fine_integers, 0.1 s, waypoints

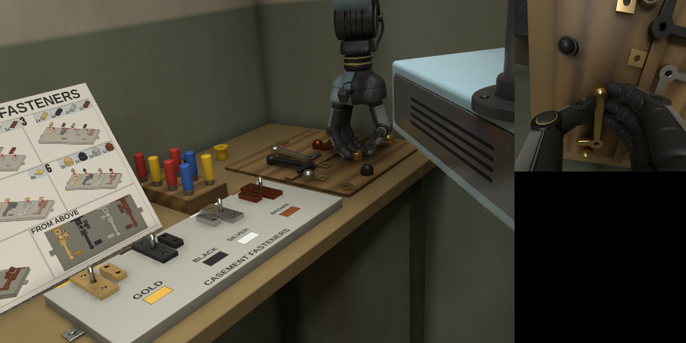R 673 151 32, -3 2 -100, 60 80 0, 10, tips 0 -18 175, 30 17 178, 0 16 178, -30 14 177. Base. Camera -372 403 401, 94 -1 -35, -6 -99 -11
67264,15053,3197,-9765,-29517,-111,1028,0,-1796,17519,3034,1666,17781,0,1562,17821,-3034,1427,17742,0,0,0

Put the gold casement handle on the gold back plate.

67279,15037,4256,-9765,-29511,-105,0,0,440,16449,3034,402,17281,0,262,17311,-3034,352,17345,22,1,3
